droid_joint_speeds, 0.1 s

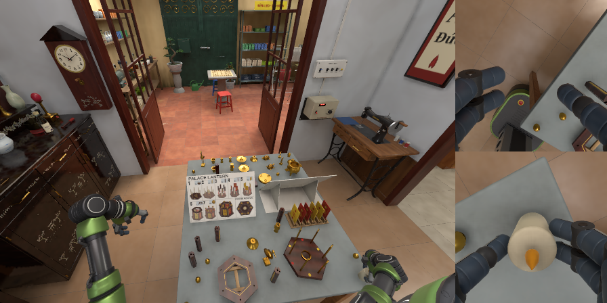R joints 63 22 49 32 -38 114, 356 -711 858, -6 -16 -98, -94 35 0, 33, tips 0 -25 146, 12 24 147, -12 24 147. L joints 21 13 112 39 -105 113, 546 329 1156, 15 9 -99, 50 -87 0, 46, tips 0 32 146, 12 -31 147, -12 -31 147. Torso joints 822. Base. Head -6 38. Camera 119 -11 1841, 78 -9 -61, -11 -99 0

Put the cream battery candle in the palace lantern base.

[0.00, 0.00, 0.00, 0.00, 0.00, 0.00, 0.88, 0.000, 0.040, -0.020, 0.000, -0.030, -0.015, 0.000, -0.035, -0.015, 0.00, 0.00, 0.00, 0.00, 0.00, 0.00, 0.64, 0.000, 0.000, 0.000, 0.000, 0.000, 0.000, 0.000, 0.000, 0.000, 0.000, 0.000, 0.000, 0.00, 0.00, 0.00]
